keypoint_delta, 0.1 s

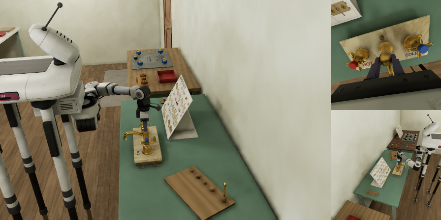R -141 887 1453, -1 100 0, 9 0 -100, 31. Base. Camera 1027, -1 47 88, 100 3 0

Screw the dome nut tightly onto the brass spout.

R499500500523500509481500491 B500500500
